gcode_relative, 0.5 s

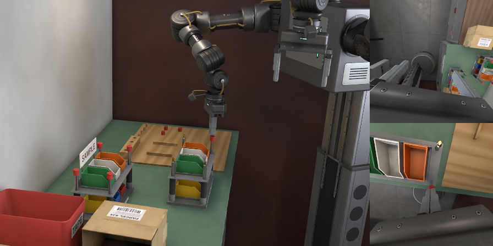R 362 -202 198, 1 0 -100, -15 -99 0, 0. L 400 370 546, 0 0 -100, 76 -65 0, 110. Base. Camera 1140 1409 840, -36 -87 -33, -93 37 4

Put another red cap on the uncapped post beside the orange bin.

T1 G91 G1 X5.1 Y-89.5 Z-9.5 A0.0 B0.0 C-8.3 S34.0
